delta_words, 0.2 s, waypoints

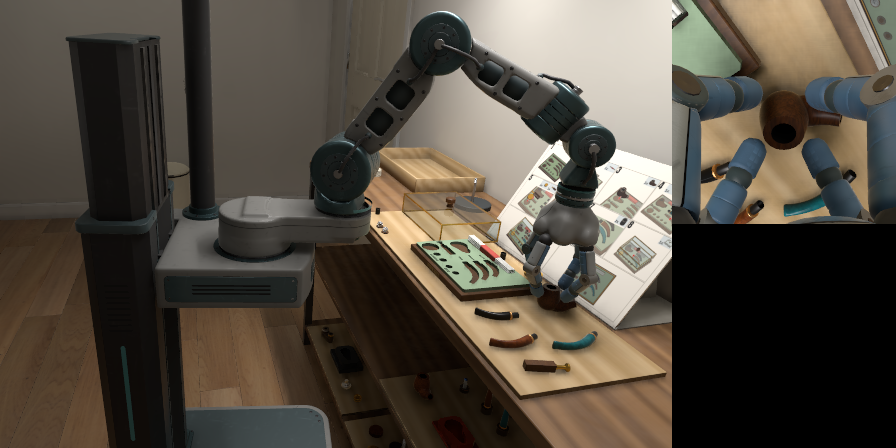R 420 419 815, 0 100 0, 46 1 -89, 48, tips 0 -34 158, 33 0 157, 0 33 157, -33 0 158. Base. Camera 474, 2 37 93, 100 -6 0

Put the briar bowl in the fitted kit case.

R left 1 down 13 near 5 tipaway 0 close 1t500500500i500500500m500500500r500500500 B500500500
